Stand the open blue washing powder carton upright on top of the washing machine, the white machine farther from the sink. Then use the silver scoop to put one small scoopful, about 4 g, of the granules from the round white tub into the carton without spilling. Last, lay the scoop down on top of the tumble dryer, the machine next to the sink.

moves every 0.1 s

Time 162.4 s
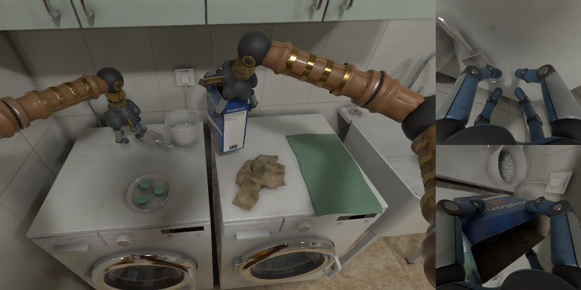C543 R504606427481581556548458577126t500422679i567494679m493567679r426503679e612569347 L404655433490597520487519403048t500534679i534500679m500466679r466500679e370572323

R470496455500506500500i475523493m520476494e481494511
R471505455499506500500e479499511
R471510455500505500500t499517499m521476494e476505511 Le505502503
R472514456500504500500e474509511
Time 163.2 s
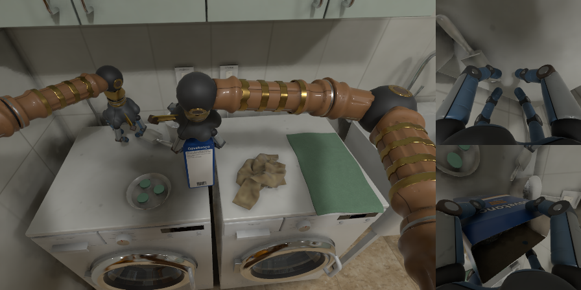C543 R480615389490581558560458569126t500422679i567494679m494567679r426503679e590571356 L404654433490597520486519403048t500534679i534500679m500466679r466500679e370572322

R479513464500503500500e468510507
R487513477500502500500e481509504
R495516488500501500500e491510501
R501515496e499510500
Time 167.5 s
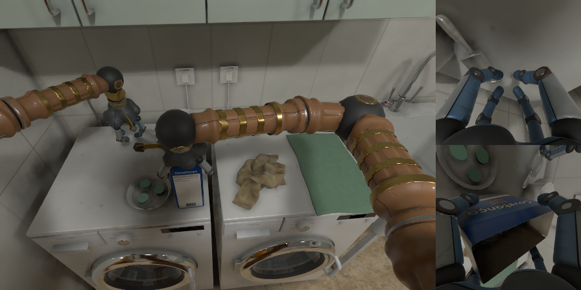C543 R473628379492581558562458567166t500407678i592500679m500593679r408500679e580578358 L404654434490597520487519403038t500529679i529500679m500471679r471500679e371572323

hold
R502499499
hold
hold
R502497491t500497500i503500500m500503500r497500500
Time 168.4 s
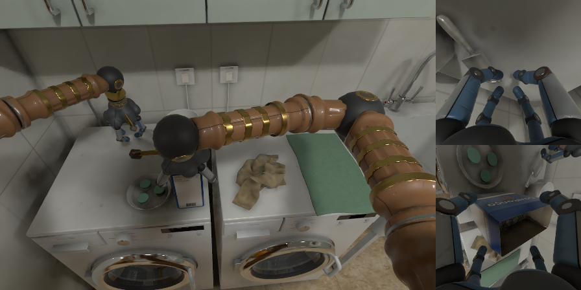C543 R475623369491581558562458566175t500403679i598500679m500597679r402500679e579575359 L404654434490597520486519403038t500529679i529500679m500471679r471500679e371572323

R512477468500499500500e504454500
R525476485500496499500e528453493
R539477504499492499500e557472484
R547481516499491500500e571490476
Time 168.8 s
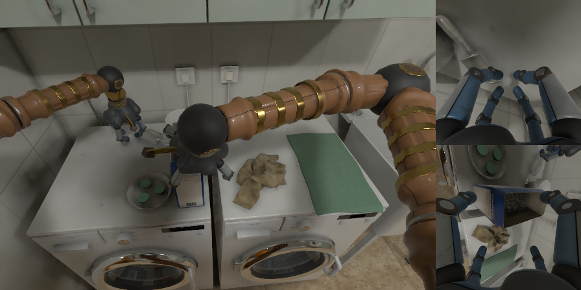C543 R488612363487581558556458571176t500402679i598500679m500598679r402500679e591559356 L405654434490597520487519403038t500529679i529500679m500471679r471500679e371573324

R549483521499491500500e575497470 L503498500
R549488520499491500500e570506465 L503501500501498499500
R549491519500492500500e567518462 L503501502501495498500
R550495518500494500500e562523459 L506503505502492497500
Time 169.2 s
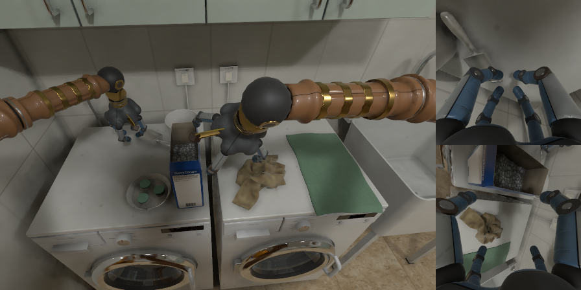C543 R508607373480581555546458578176t500402679i598500679m500598679r402500679e622560342 L405655435491597521492520402038t500529679i529500679m500471679r471500679e371573324

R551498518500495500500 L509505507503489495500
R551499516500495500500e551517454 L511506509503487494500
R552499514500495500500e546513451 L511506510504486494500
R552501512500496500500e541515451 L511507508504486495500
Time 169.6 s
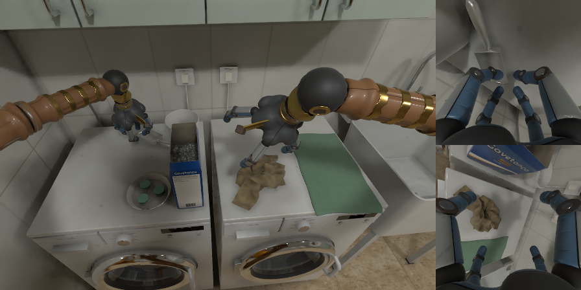C543 R530608380475581553539459582176t500402679i598500679m500598679r402500679e645568321 L410659439494597524514525404038t500529679i529500679m500471679r471500679e374577326

R552501510501496500500e536516450 L508507507503487495500
R552500507501497500500e529515452 L506512505502492496500
R551500506500497500500e526512453 L503515503502496498500
R549502505500497500500e520513457 L501516500
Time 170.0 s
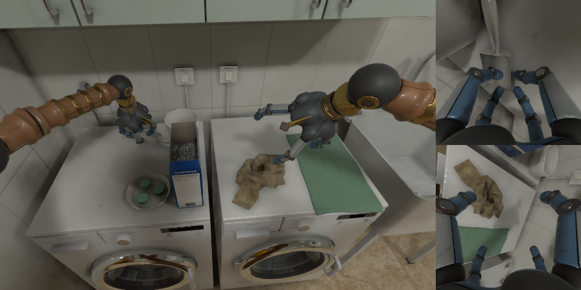C543 R553608384472581552535458584176t500402679i598500679m500598679r402500679e659573299 L412664442496596526525526407038t500529679i529500679m500471679r471500679e376580327

R545500504500498500500e515510463 L500512499501499500500
R534500502500499500500 L499510499
R521500501 L499509498
R509499500 L499505499
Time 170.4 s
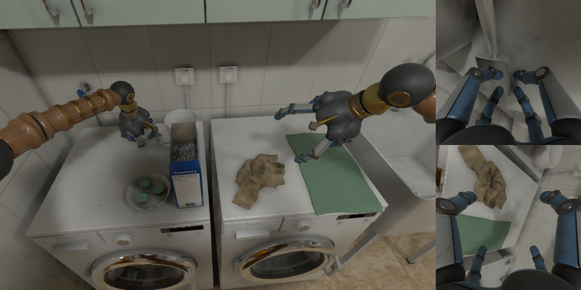C543 R566608386470581551533458585176t500402679i598500679m500598679r402500679e664578286 L412668442496596526526527407038t500529679i529500679m500471679r471500679e376583327

R502499499
L499499499
hold
hold
hold
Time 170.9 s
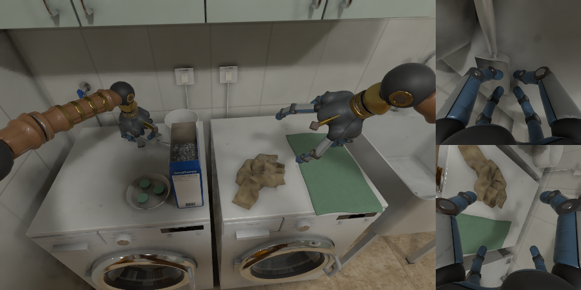C543 R567608386471581551533458585176t500402679i598500679m500598679r402500679e665578285 L412668442496596527526527407038t500529679i529500679m500471679r471500679e377584327

R497499499 L498499499
hold
R497499498
hold
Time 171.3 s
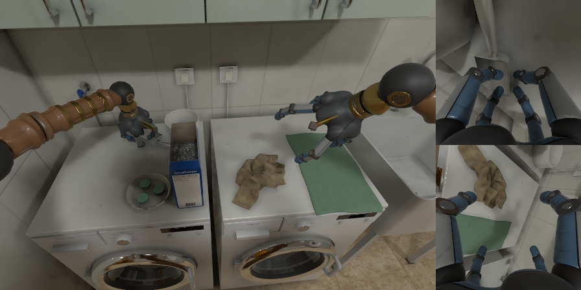C543 R566608386471581551533458585176t500402679i598500679m500598679r402500679e665578285 L412669442496596527526527407038t500529679i529500679m500471679r471500679e377584327

L499499498
R500499499
Lt500495500i495500500m500505500r505500500
hold
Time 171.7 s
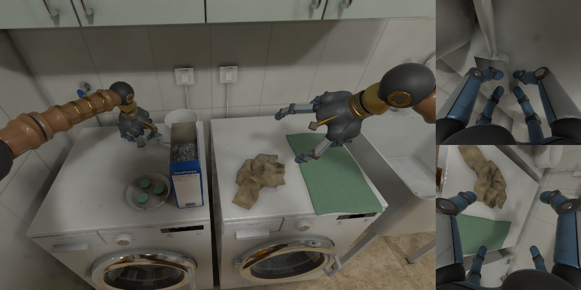C543 R566608386471581551533458585176t500402679i598500679m500598679r402500679e665578285 L412668442496596527526527407034t500526679i527500679m500473679r473500679e376584327

Lt500495500i494500500m500506500r506500500
Lt500495500i494500500m500506500r506500500
Lt500495500i494500500m500506500r506500500
Lt500495500i494500500m500506500r506500500
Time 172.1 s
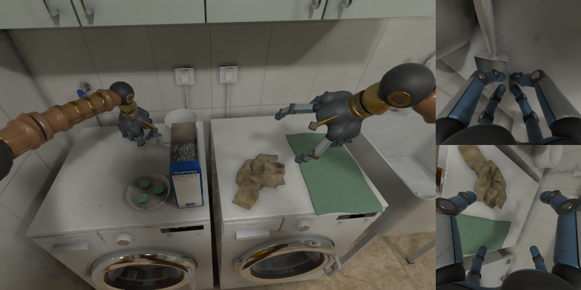C543 R566608386471581551533458585176t500402679i598500679m500598679r402500679e665578285 L412668442496596527526527407021t500520679i520500679m500480679r479500679e376584327

Lt500495499i494500499m500506499r506500499
Lt500495499i494500499m500506499r506500499
R499499499500499500500 Lt500495500i494500500m500506500r506500500
Lr505500500
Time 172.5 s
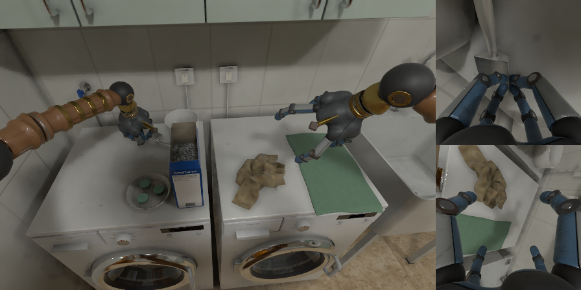C543 R566608386470581551533458585176t500402679i598500679m500598679r402500679e665578285 L412668442496596527526527407009t500514679i515500680m500486679r485500680e376584327

Lt500500499i498500499m500502499r502500499
Lt500498497i494501495m500505495r506500495
L499500499t500495496i490501493m500509493r510499493
Lt500494496i490501493m500509494
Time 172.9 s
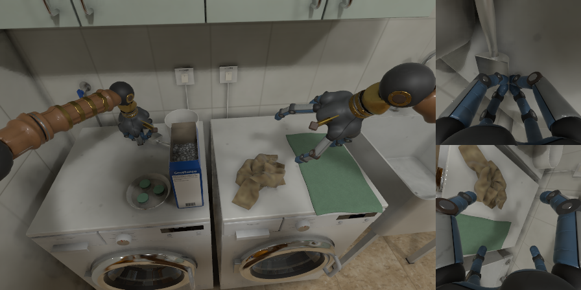C543 R566608386470581551533458585176t500402679i598500679m500598679r402500679e665578285 L412669442496596527526527407006t500513677i513499678m500488677r487501678e376584327

L497499498t500495497i491501495m500508496
L491499495i491502495
L484500492i491501495m499507496
L480500491i490501495
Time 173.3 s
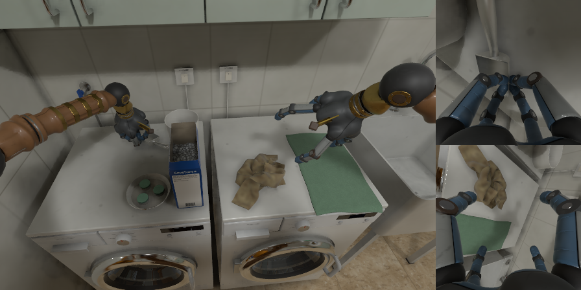C543 R566608386470581551533458585176t500402679i598500679m500598679r402500679e665578285 L407668440496596527526527407005t500513677i513499677m501488677r488501677e374583325

L478500490m499508496
L477500490
L478500490
L482500492
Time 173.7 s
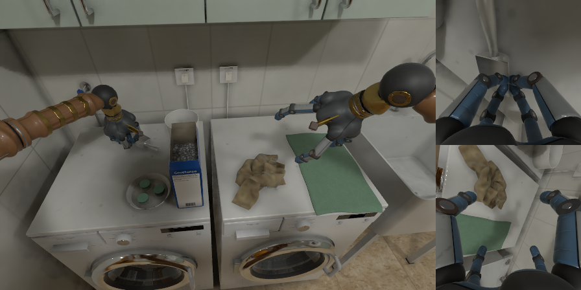C543 R566608386470581551533458585176t500402679i598500679m500598679r402500679e665578285 L398669436496596527526527407005t500513677i512499678m500488677r488501677e367583320

L487500494t500497499i494501497m500505497r505498498
L494500497t500499500i499500500m500501500r501500500
Lt500501500i501500500m500499500r499500500
Lt500502500i502500500m500498500r499500500
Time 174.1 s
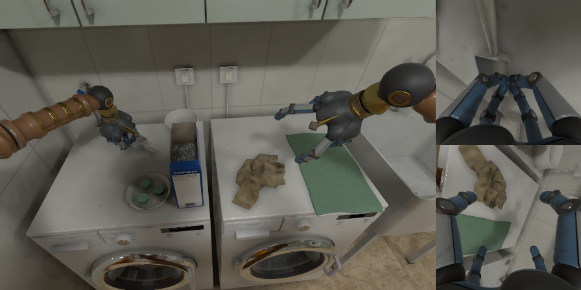C543 R566608386470581551533458585176t500402679i598500679m500598679r402500679e665578286 L396669435496596527526527407008t500515677i514499678m501487678r486502678e366583318

L500499499t500502499i502500499m500498499r498500499
Lt500503500i503500500m500497500r497499500
Lt500508500i510500500m500490500r490499500
Lt500508501i510501501m500489501r490499501
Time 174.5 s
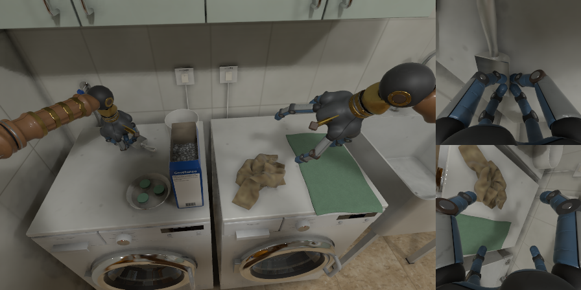C543 R566608386470581551533458585176t500402679i598500679m500598679r402500679e665578285 L396669435496596527526527407019t500520677i519499678m501482677r481501678e366583318

Lt500506501m500491501r492499501
Lt500503501m500495502
L499495499t500505501i505500500m500494501r494499500
L499487499t500509501i509500500m500491501r491500500
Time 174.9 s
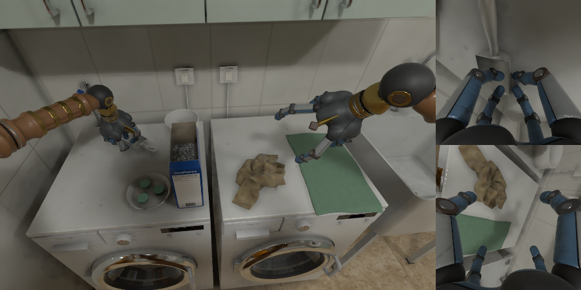C543 R566608386470581551533458585176t500402679i598500679m500598679r402500679e665578285 L396667435496596527526527407034t500527679i526500678m501473678r474500678e366583318

L502479499499500500500
L509476499498500502500
L519478499496500504500t500502500
L532487500492500507500
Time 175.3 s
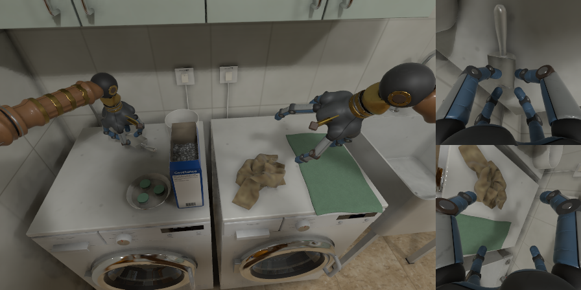C543 R566608386471581551533458585176t500402679i598500679m500598679r402500679e665578286 L402658435492597522525523406047t500533679i533500678m501467679r467500679e368577322

L538495500491500508500
L533497500493500507500
L519497499495499505500
L507498498
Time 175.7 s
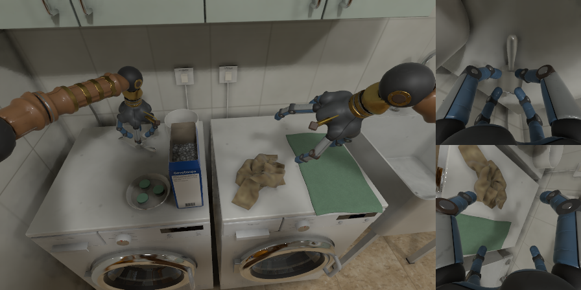C543 R566609386470581551533458585176t500402679i598500679m500598679r402500679e664578285 L413657435483598512524516404047t500533679i534500679m501467679r467500679e381573331

hold
hold
hold
hold
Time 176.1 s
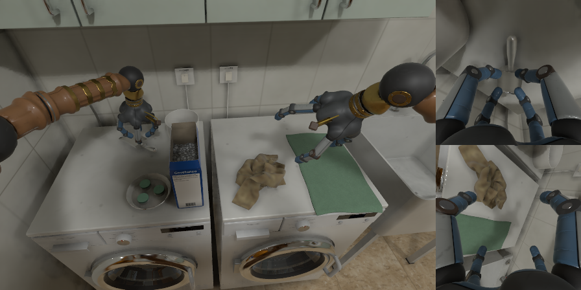C543 R566608386471581551533458585176t500402679i598500679m500598679r402500679e665578285 L413657435483598512524516404047t500533679i534500679m501467679r467500679e382573332

hold
L500500500
hold
L500499499
hold
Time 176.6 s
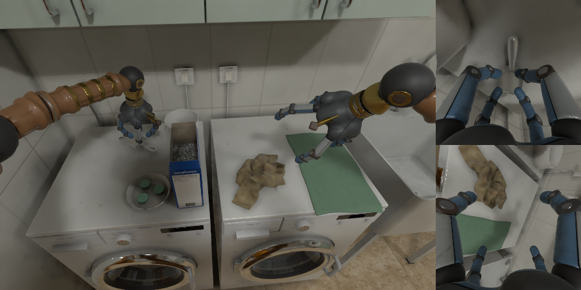C543 R566608386470581551533458585176t500402679i598500679m500598679r402500679e665578285 L413657436483598512524516404047t500533679i534500679m501467679r467500679e383573332

hold
L497507496500501500500
L496514493500502500500e498512498
L497516494e500515499
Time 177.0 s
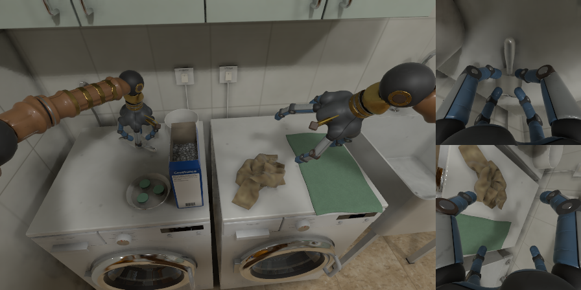C543 R566608386470581551533458585176t500402679i598500679m500598679r402500679e665578285 L412661434483598512522516404047t500533679i534500679m501467679r467500679e381575331

L498515497
L499513499
L499510499
hold
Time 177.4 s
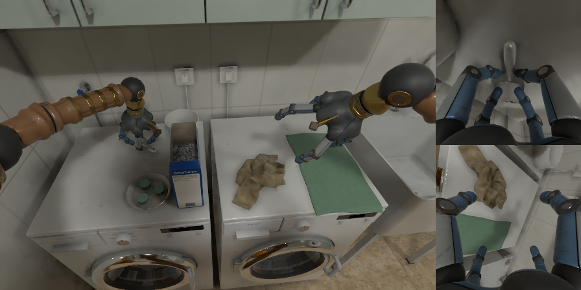C543 R566609386470581551533458585176t500402679i598500679m500598679r402500679e665578285 L412667434483598512522516404047t500533679i534500679m501467679r467500679e382579331

L499501498
hold
hold
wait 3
L499499498
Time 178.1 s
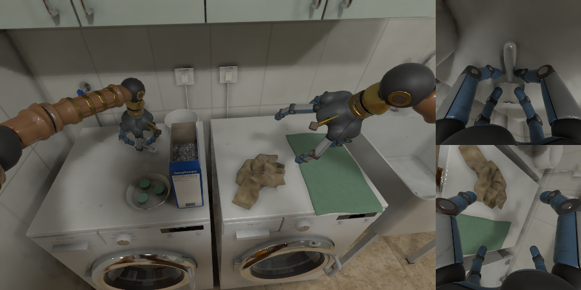C543 R566608386470581551533458585176t500402679i598500679m500598679r402500679e665578285 L412667434483598512522516404047t500533679i534500679m501467679r467500679e382579331

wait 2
L499499499
hold
Lt500495500i496500500m499505500r504500500
hold
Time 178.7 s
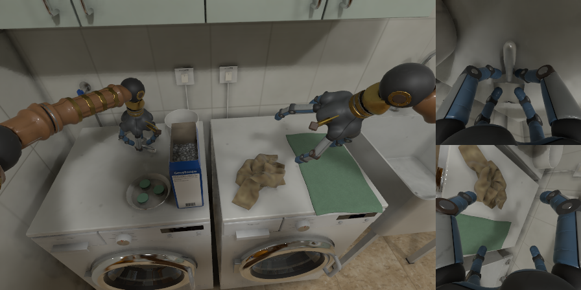C543 R566608386470581551533458585176t500402679i598500679m500598679r402500679e665578285 L412667434483598512522516404046t500533679i533500679m500467679r467500679e382579331

Lt500495500i496500500m500505500r504500500
Lt500495500i495500500m500506500r505500500
Lt500495500m500506500
Lt500495500i495500500m500506500r505500500
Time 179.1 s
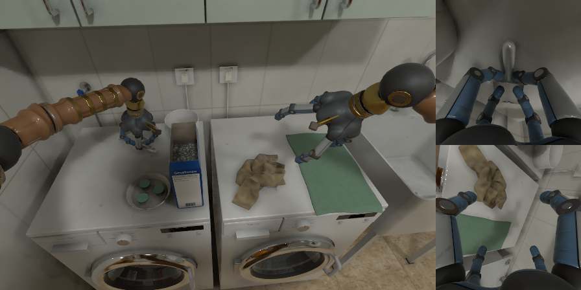C543 R566608386470581551533458585176t500402679i598500679m500598679r402500679e665578285 L412667434483598512522516404032t500526679i528500679m500474679r473500679e382579331

Lt500495500i495500500m500506500r505500500
Lt500495500i495500500m500506500r505500500
Lt500494500i495500500m500506500r505500500
Lt500499499i495500500m500506499r505500500
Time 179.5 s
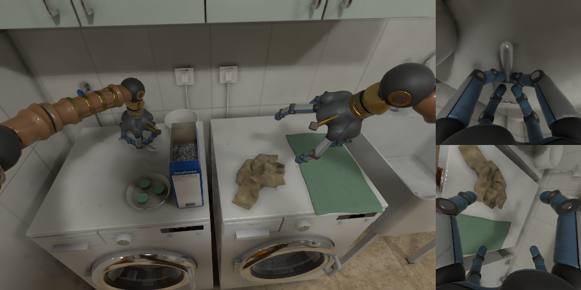C543 R566608386470581551533458585176t500402679i598500679m500598679r402500679e665578285 L412667434483598512522516404020t500520680i523499679m500481680r478500679e382579331

Li500501500m500506499r505500500
Lt500501499m500506499r505500500
Li501501499m500505500r505500500
Lm500505500r505500500
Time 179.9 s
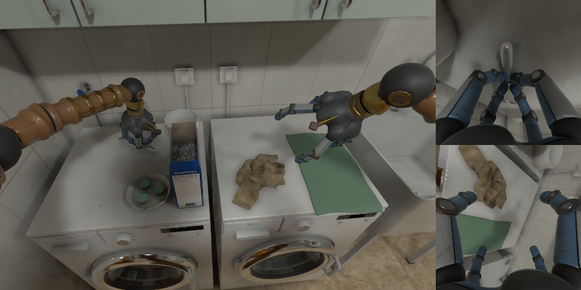C543 R566608386470581551533458585176t500402679i598500679m500598679r402500679e665578285 L412667434483598512522516404014t500521679i523499679m500487679r484500679e382579331

Lm500505500r506500500
Lm500501500r506500500
Lr506500499
Li499500500m500503499r504499499
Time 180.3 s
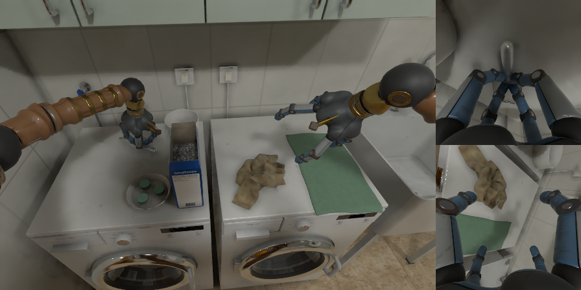C543 R566608386470581551533458585176t500402679i598500679m500598679r402500679e665578285 L412667434483598512522516404013t500521679i523500679m501489680r488501680e382579331

Lt500496498i493500497m499510495r508499495
Lt500494497i490500495m499513493r511499493
Lt500493497i490501495m499513493r511499493
Lt500493496i490501495m499513492r512498492
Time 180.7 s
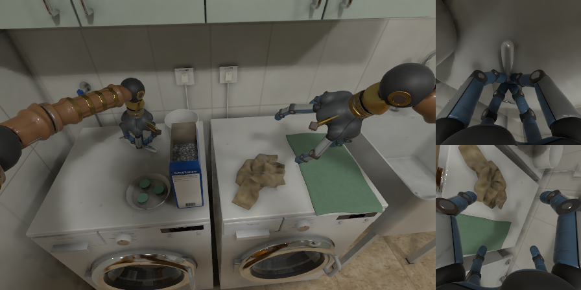C543 R566608386470581551533458585176t500402679i598500679m500598679r402500679e665578285 L412667434483598512522516404008t500519678i520499678m501491679r490502679e382579331

Lt500492496i488501494m499515491r514498491
hold
Lm498515491
L499494499
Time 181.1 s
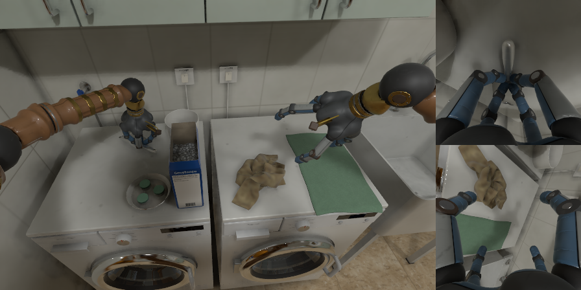C543 R566608386470581551533458585176t500402679i598500679m500598679r402500679e665578285 L412667434483598512522516404007t500518677i520499678m502492679r491502678e382579331

L499486499
L501475499500500498500
L503465499499499496500
L508461500499497493500t500492496i487501493m498517490r516498490
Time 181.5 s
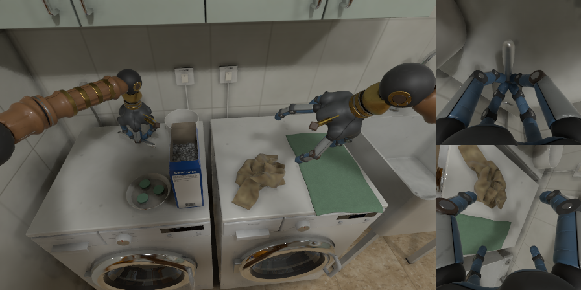C543 R566608386470581551533458585176t500402679i598500679m500598679r402500679e665578285 L413657434486598512523515404007t500518677i520499678m502492679r491502678e380574330

L516465501498495488500t500490495i485501492m498519488r518498489
L520469502497494485500t500489494i483501490m498520487r520498487
L521472502497493484500
L520473502498493484500r519498487
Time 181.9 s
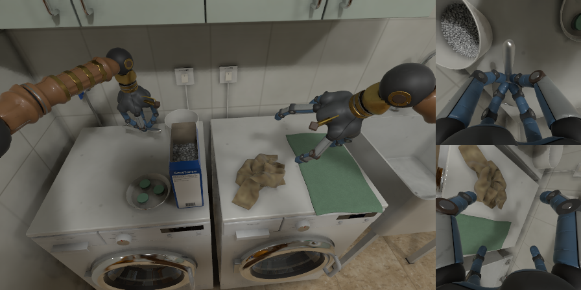C543 R566608386470581551533458585176t500402679i598500679m500598679r402500679e665578285 L422643435505600508534506406006t500517677i520500678m502492678r491502678e381571331

L520473502498493483500
L520473501498494483500
L520474501498494484500
L520474501497493484500
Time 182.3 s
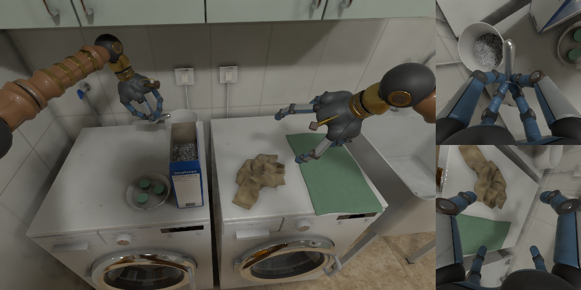C543 R566608386470581551533458585176t500402679i598500679m500598679r402500679e665578285 L432632436529595507543494410005t500517677i520500677m502492678r491502678e381571331

L520474501497493483500
L520475502498494483500
L520476503498494483500
L521478504497493484500
